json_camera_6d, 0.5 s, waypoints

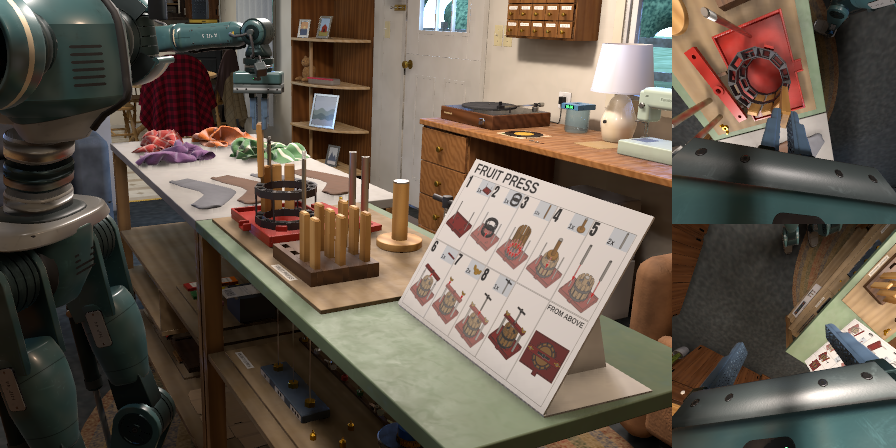R -193 -266 913, -1 96 28, 24 -27 93, 110. L -178 -233 1725, -1 96 28, -100 -3 7, 11. Base. Camera 519, 1 -96 -28
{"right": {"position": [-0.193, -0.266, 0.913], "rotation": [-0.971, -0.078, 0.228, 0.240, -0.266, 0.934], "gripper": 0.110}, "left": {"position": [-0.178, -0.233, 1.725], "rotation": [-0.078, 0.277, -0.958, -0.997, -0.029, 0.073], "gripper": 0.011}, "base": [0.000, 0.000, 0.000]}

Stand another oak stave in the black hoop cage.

{"right": {"position": [-0.192, -0.266, 0.913], "rotation": [-0.971, -0.077, 0.228, 0.240, -0.266, 0.934], "gripper": 0.110}, "left": {"position": [-0.181, -0.179, 1.739], "rotation": [-0.078, 0.278, -0.958, -0.997, -0.032, 0.072], "gripper": 0.000}, "base": [0.000, 0.000, 0.000]}
